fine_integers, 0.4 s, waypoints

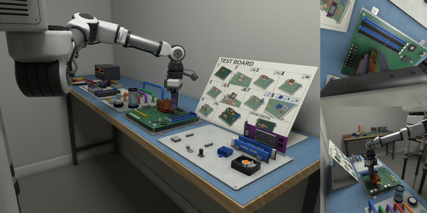R 759 164 62, 0 0 -100, -76 -65 0, 25. Base. Camera 147 -606 353, 55 79 -29, 82 -57 1
75926,16358,6152,-28542,13078,-12,2531,0,0,0

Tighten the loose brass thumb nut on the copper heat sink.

75925,16356,6178,-29175,11615,-15,2531,2,-5,0
